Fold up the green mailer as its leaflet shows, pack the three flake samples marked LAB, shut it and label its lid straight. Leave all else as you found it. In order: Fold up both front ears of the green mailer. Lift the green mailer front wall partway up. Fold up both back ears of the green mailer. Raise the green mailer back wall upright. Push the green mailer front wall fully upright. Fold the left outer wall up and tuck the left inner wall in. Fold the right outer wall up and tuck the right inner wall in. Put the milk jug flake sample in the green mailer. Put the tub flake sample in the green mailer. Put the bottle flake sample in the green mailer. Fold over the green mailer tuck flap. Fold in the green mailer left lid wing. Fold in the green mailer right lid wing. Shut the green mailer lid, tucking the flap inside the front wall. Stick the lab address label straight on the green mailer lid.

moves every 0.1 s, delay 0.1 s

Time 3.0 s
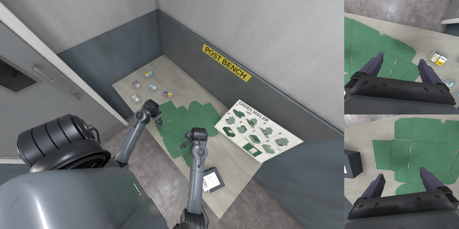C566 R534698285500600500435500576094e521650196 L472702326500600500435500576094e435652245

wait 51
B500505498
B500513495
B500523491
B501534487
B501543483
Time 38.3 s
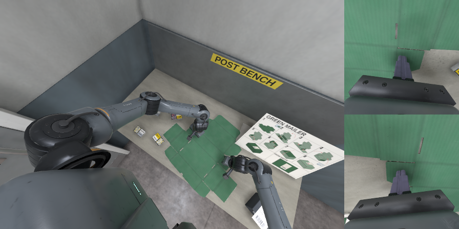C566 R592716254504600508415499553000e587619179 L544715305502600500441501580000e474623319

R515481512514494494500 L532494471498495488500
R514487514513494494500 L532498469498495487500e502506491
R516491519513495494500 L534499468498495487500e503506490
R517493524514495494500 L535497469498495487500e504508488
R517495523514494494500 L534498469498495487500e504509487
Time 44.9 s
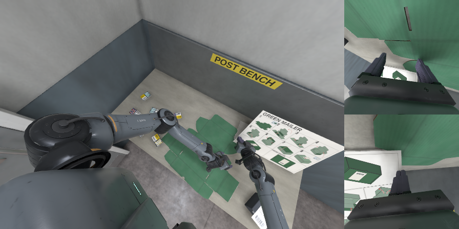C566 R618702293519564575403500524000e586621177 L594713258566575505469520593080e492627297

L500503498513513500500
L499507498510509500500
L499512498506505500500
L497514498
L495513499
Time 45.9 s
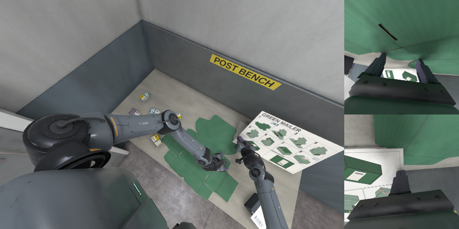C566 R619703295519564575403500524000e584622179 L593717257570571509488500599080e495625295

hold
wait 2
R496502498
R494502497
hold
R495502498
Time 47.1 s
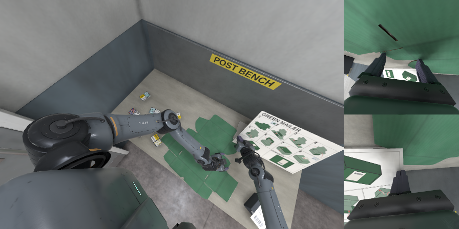C566 R619702296519564575403500524000e584622180 L593717257570571509488500599080e494625295

R507473519
R511465525 L481524499
R510467525
R508471522
R508470523
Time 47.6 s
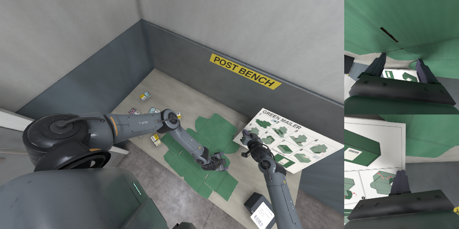C566 R624689303519565574403500524000e588615185 L592717257571570509487500599080e494625296

R508473522
R508474523
R508474523
R510472525
R511470528
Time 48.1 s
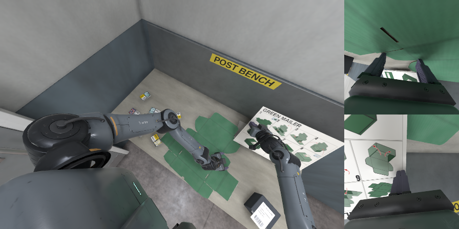C566 R630676312518565574403500524000e589609193 L592717258571570509487500599080e494625296

R513467532
R513469532
R510475526
R505484517
R502491512
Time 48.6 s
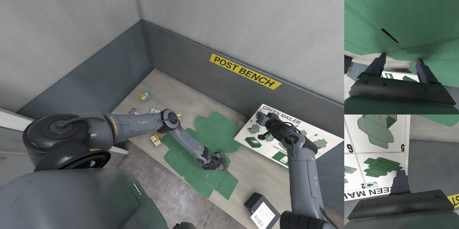C566 R636663323518565573403500524000e588600207 L593717258571570510487500599081e494625296

hold
hold
R499498505
hold
R499499504
R494507498
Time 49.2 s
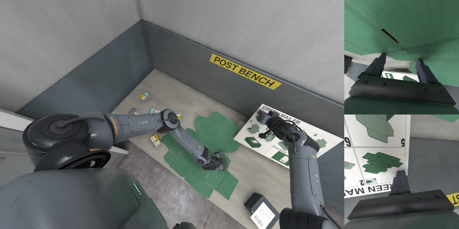C566 R637662324518565573403500524000e587599209 L592717258571570510486500599080e494625296

R488517489e505512479
R482532478e505518471
R476547469e502524469
R475557467e497525475
R477559470e494522485
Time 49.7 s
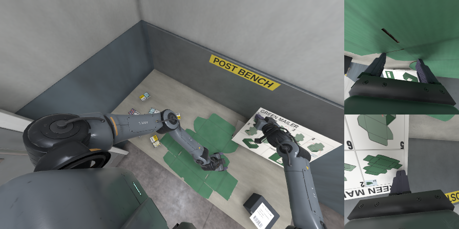C566 R632666318521560577403502525000e590606195 L592717258570571510486500599080e493626295

R480552476e494517491
R481545478
R481543478
R483537480
R486532482
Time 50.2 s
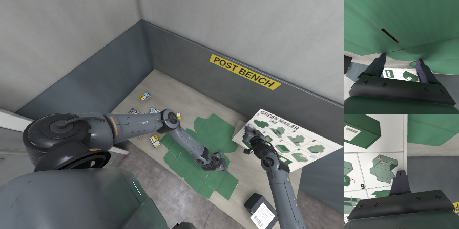C566 R625687306519563575403501524000e588615186 L592717258570570510486500599080e493625296

R486533481
R486530483
R487528484
R490520489
hold
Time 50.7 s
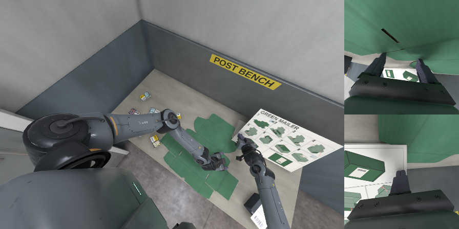C566 R620702298519564575403500524000e584621183 L592717258570570510486500599080e494625296

hold
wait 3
R495503497
R494504497
hold
hold
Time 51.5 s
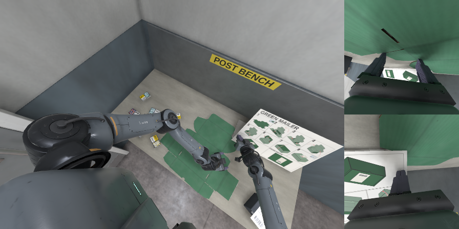C566 R620704297519564575403500524000e583622182 L592717258570570510486500599080e494625296

hold
R496484507e507490502 L486520496
R497464516 L489517498
R503455521 L490516499
R507456520
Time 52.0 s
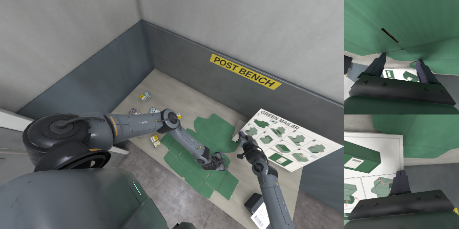C566 R620693302519564575403500524000e586618183 L592717258569571509487500599080e494625296

R510455521
R510457520
R509462520e507479517
R509468519e505480519
R509479519
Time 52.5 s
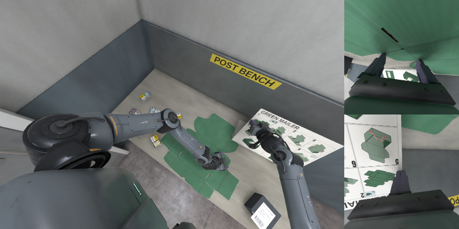C566 R627669314519564575403500524000e591608190 L592717258569572509487500599080e494625296

R510490521
R511495522 L492516502
R511494522 L493516505
R511495522 L494516506
R510494520 L494517505
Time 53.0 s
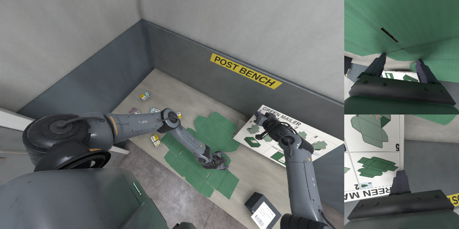C566 R633664324518565574403500524000e589601206 L593716259569572509487500599080e494624297

R506494513 L490518496
R501494505 L486519486
R497496497 L484520482
R491499489 L482520481
R488502484 L481520480
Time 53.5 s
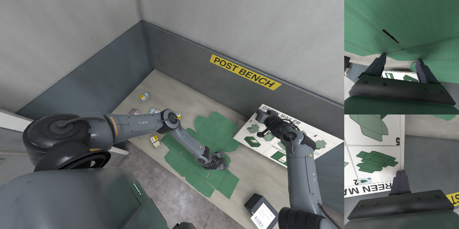C566 R634661326519565574403500524000e587599209 L593717259570571510487499599079e494625295

R487504481 L482520481
R485507479 L483520482
R486510480 L485520486
R494511492 L488518493
R502510506 L491517500
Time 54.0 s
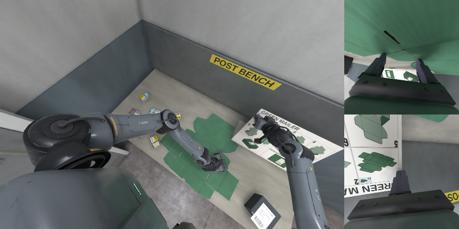C566 R630663318519564575403500524000e591604196 L592717257570571510487500599079e493626295

R507504516 L493516504499502505500e502499496
R510498520 L495516507e503499496
R510498521 L496516508
R509496519 L495517506
L491518498
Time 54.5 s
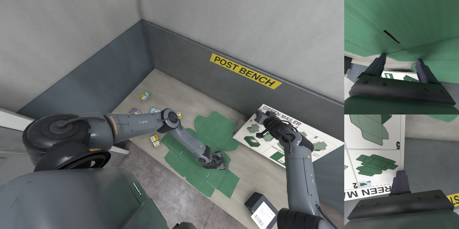C566 R635663326518565574403500524000e587601209 L593717259569572509487500599080e494624297

R500496504 L487519489
R495496496 L485519485
R492497490 L483520483
R488501484e511505474 L482520482
R486503481e511504473 L482520482
